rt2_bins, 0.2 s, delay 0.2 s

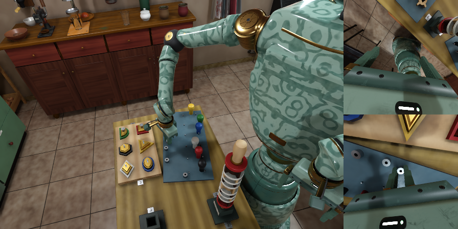R 347 -378 26, 0 -1 -100, -9 -100 1, 17. L 282 157 220, 4 0 -100, 0 -100 0, 110. Base. Camera 687 140 810, -42 -58 -70, -78 63 -6

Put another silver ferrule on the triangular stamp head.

0 145 120 149 128 128 128 255 128 128 128 128 128 128 0 128 128 128
